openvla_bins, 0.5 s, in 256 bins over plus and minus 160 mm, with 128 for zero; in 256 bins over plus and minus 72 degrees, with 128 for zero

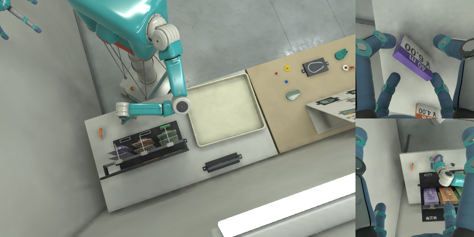R -506 -319 634, -1 15 99, 85 52 -7, 126, tips 0 -73 123, 72 0 123, 0 72 123, -72 0 123. L -305 -19 1188, -16 11 98, 93 34 12, 62, tips 0 37 123, 38 0 123, 0 -38 123, -38 0 123. Base. Camera 1201, 0 -15 -99

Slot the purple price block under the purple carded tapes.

128 128 128 128 128 128 255 128 128 128 128 128 128 128 128 128 128 128 128 128 128 128 128 128 128 24 128 107 121 100 128 118 128 155 118 156 128 118 128 128 128
